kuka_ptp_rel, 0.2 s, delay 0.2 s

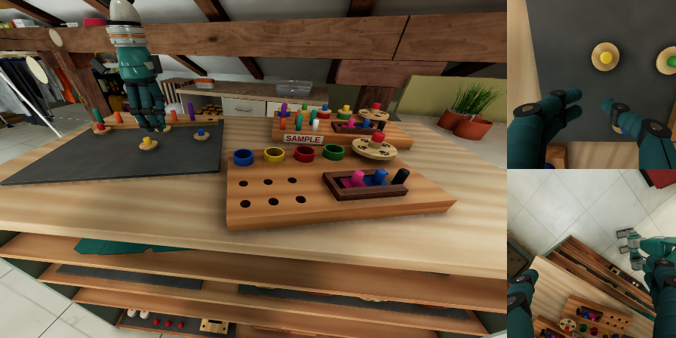R joints 93 89 -50 117 115 -106 -112, 360 -295 335, 0 1 -100, -98 21 0, 126, tips 0 -75 146, 12 74 147, -12 74 147. L joints 35 118 -56 117 -76 52 62, 285 509 88, 0 -1 -100, 65 76 0, 22, tips 0 20 146, 12 -19 147, -12 -19 147. Torso joints 472. Base. Head 46 36. Camera 169 63 239, 56 58 -59, 72 -70 0

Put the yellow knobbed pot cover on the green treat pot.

L: PTP_REL {A1 -1.02, A2 -1.17, A3 -1.42, A4 -1.87, A5 0.03, A6 -1.38, A7 -1.69}
L: GRIP(22.5)
